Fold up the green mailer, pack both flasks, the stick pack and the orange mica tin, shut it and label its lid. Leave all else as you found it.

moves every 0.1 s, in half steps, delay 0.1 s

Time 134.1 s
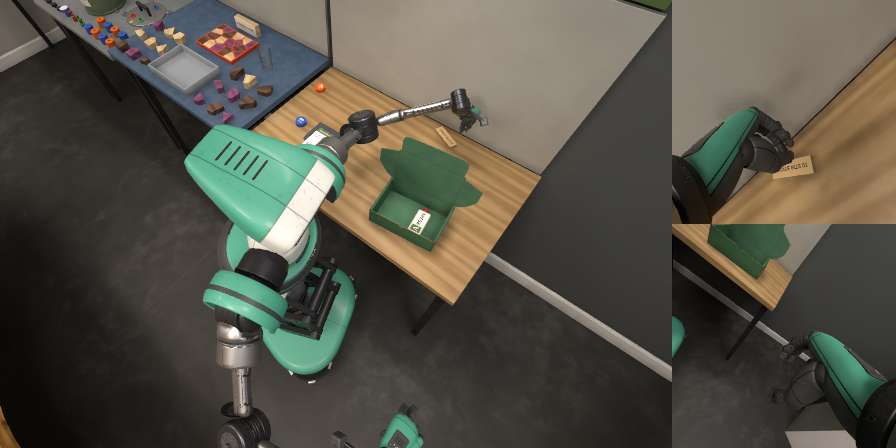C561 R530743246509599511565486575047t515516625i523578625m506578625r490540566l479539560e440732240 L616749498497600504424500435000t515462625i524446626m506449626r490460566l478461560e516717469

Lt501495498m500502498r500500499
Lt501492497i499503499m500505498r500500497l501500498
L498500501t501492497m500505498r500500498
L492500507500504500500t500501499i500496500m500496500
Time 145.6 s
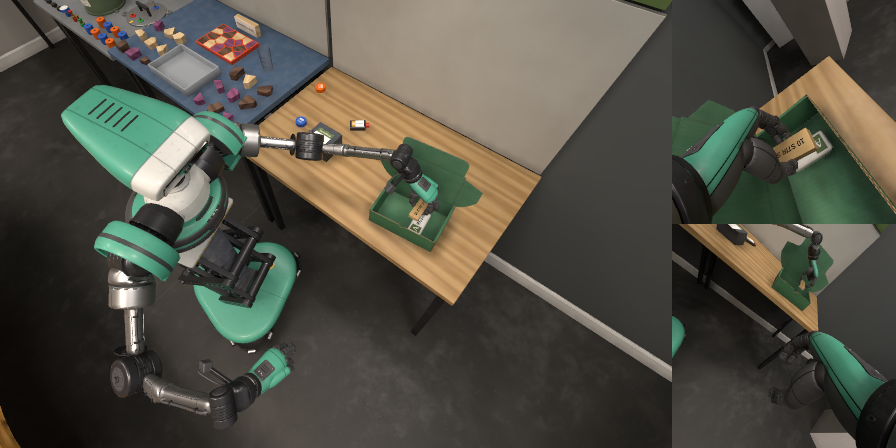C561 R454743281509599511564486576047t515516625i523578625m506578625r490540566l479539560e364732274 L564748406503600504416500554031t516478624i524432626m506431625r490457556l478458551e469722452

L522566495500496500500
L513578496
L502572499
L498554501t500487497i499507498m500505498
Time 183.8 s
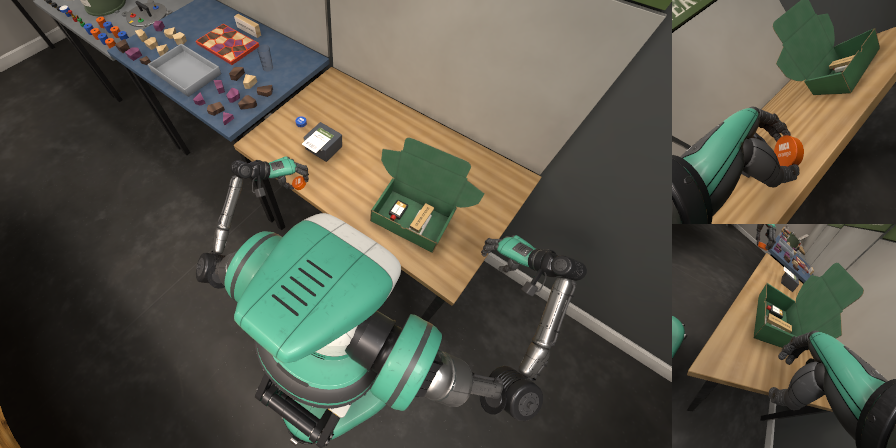C561 R612743354491599511439486578047t515516625i523578625m506578625r490540566l479539560e601732264 L458747434535593513416537461043t515486624i524427625m506427625r490457556l478459551e394751352

hold
hold
hold
hold
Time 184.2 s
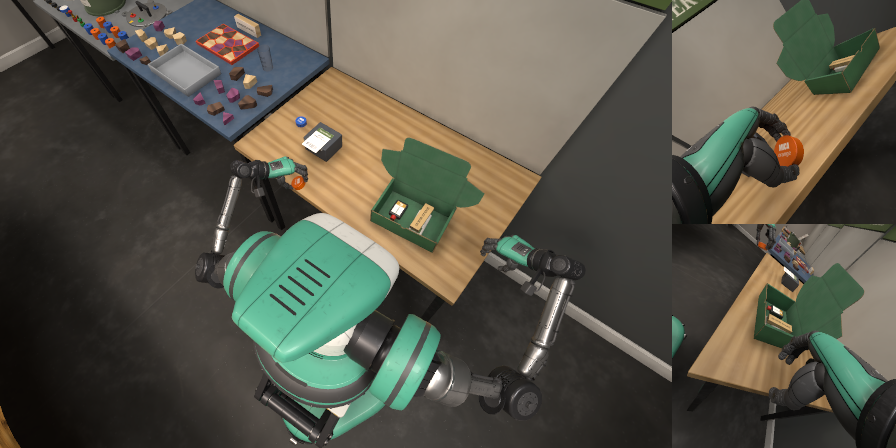C561 R612743354491599511439486578047t515516625i523578625m506578625r490540566l479539560e601732264 L458747434535593513416537462043t515486624i524427625m506427625r490457556l478459551e394751352

hold
L544500492504514505500
L592498485506526511500
L616498481506532513500
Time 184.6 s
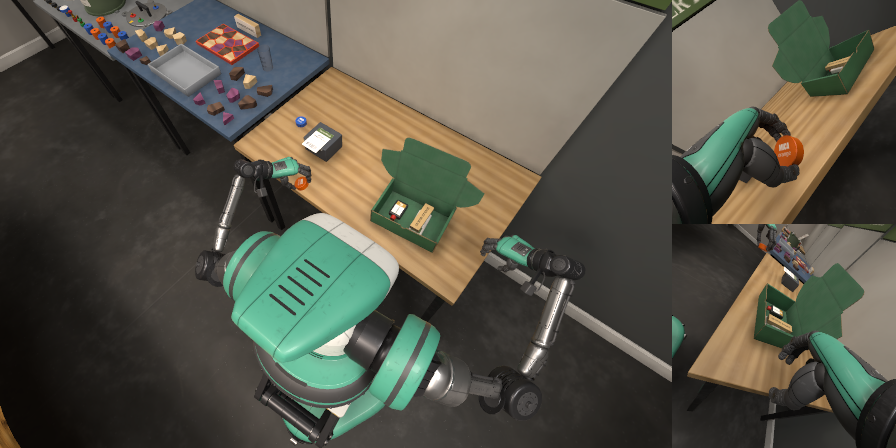C561 R611743354491599511439486578047t515516625i523578625m506578625r490540566l479539560e601732264 L466747433533594511411535470043t515486624i524427625m506427625r490457556l478459551e394749357

L618498480506532513500
L616498481508534512500
L613498480508534512500
L613498480508532510500e560484579
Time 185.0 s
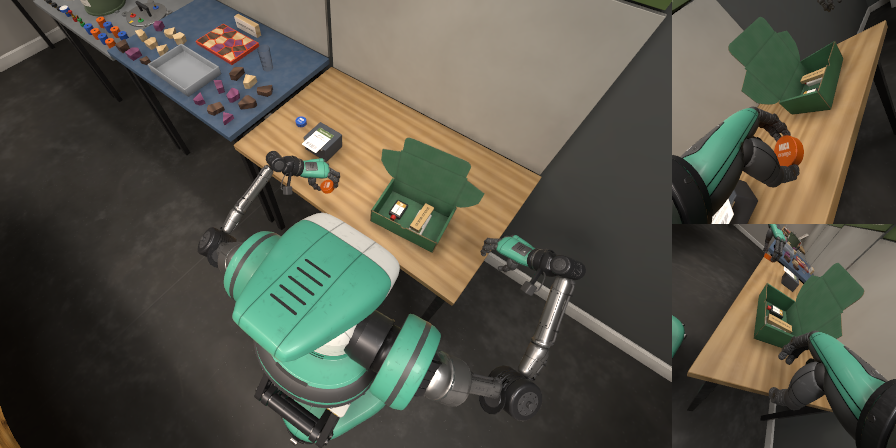C561 R611743354491599511439486578047t515516625i523578625m506578625r490540566l479539560e601732264 L490747429525596509404526493043t515486624i524427625m506427625r490457556l478459551e398742374

L615498479506532511500e583498574
L618498480506532511500
L618498480508532512500
L615498479508534512500
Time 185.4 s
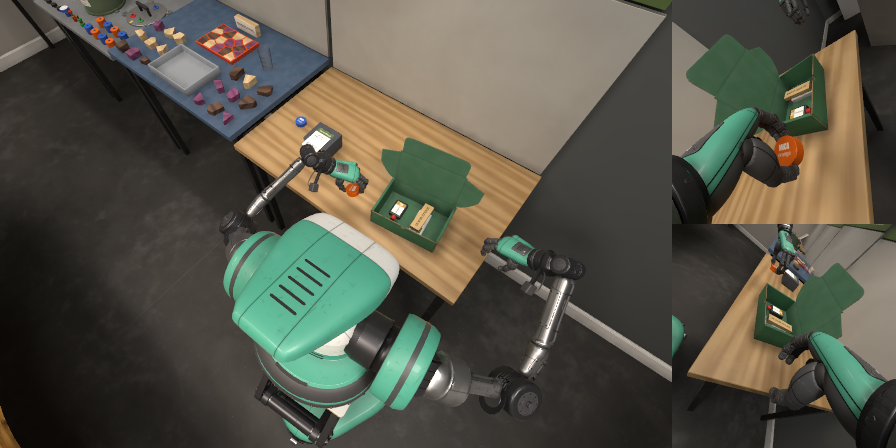C561 R611743354491599511439486578047t515516625i523578625m506578625r490540566l479539560e601732264 L513747425518598508403517516043t515486624i524427625m506427625r490457556l478459551e417741388

L615498479508534512500
L617498478508532510500
L617498478508532510500
L615498479508534512500
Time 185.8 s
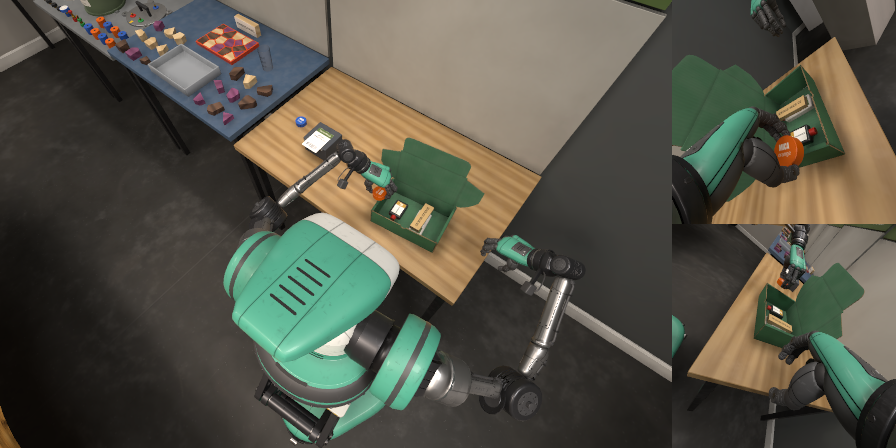C561 R611743354491599511439486578047t515516625i523578625m506578625r490540566l479539560e601732264 L536747421512599510408507539043t515486624i524427625m506427625r490457556l478459551e442738396

L607498480508532512500
L568498484504520507500
hold
L500498500
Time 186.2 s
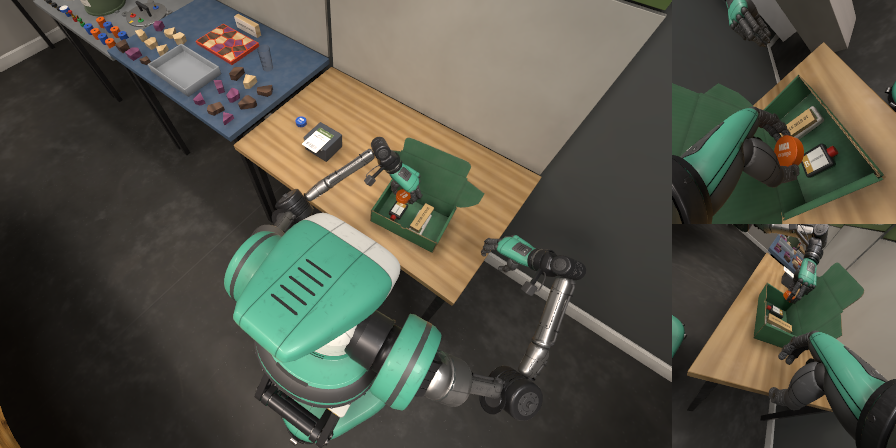C561 R612744354491599511439486578047t515516625i523578625m506578625r490540566l479539560e601732264 L551747418507599512415499553043t515486624i524427625m506427625r490457556l478459551e458732397

hold
L499506503
L497536509
L495568516
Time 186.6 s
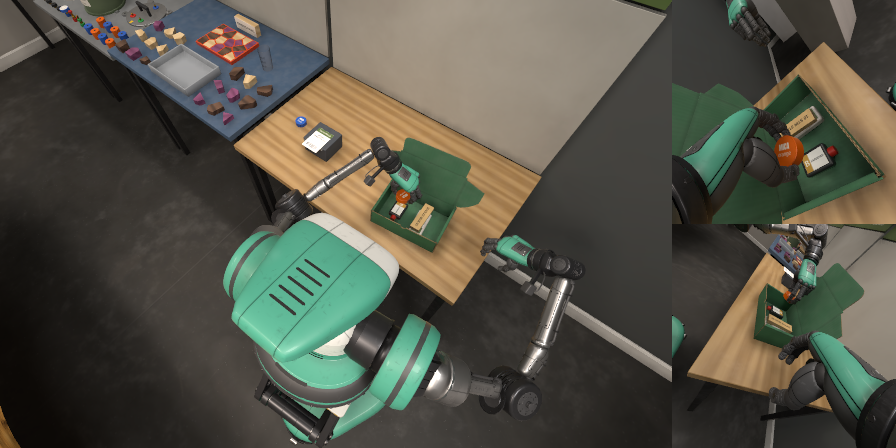C561 R612743354491599511439486578047t515516625i523578625m506578625r490540566l479539560e601732264 L550749419507599512415500553043t515486624i524427625m506427625r490457556l478459551e458733397

L494580513
L497574505
L500556500
L499538498
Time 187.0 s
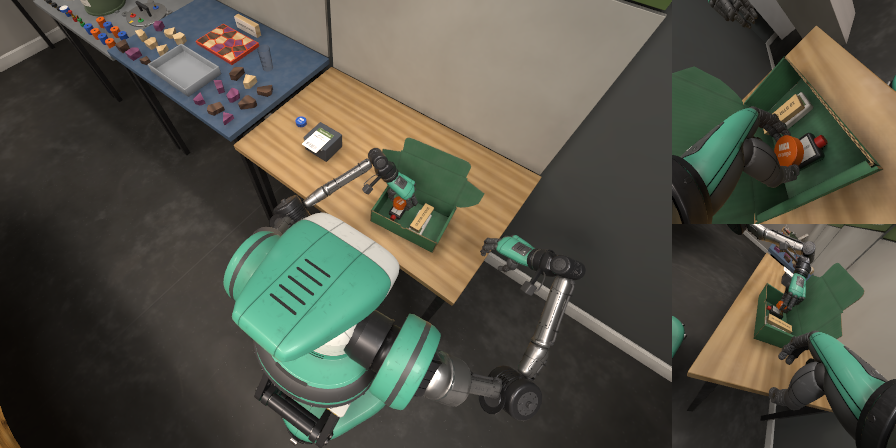C561 R611743354491599511439486578047t515516625i523578625m506578625r490540566l479539560e601732264 L550765421507599512415500553043t515486624i524427625m506427625r490457556l478459551e456738394

L499520498
hold
hold
hold
Rt500499500i500502500
